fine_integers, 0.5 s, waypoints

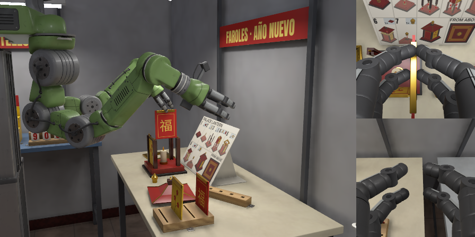R 547 -448 435, 87 0 -50, 0 -100 0, 18, tips 18 -17 147, 18 17 146, -18 17 146, -18 -17 147. L 612 283 348, 57 -3 -82, -5 -100 0, 0, tips 18 7 146, 18 -7 146, -18 -13 147, -18 8 148. Base. Camera 76 -1325 576, 34 93 -17, 94 -35 -2
54707,-44779,43480,-27200,-17,-15697,1753,1842,-1671,14665,1842,1682,14632,-1842,1745,14642,-1842,-1705,14660,61204,28289,34791,29799,-801,9363,0,1843,652,14603,1842,-675,14596,-1842,-1312,14712,-1842,790,14750,0,0,0

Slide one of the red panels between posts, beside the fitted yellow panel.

54713,-44772,43485,-27193,-10,-15694,1765,1842,-1679,14664,1842,1691,14628,-1842,1693,14635,-1842,-1665,14653,61123,28310,33465,29799,-796,9359,0,1843,463,14517,1842,-382,14504,-1842,-654,14475,-1842,57,14496,1,-1,-1
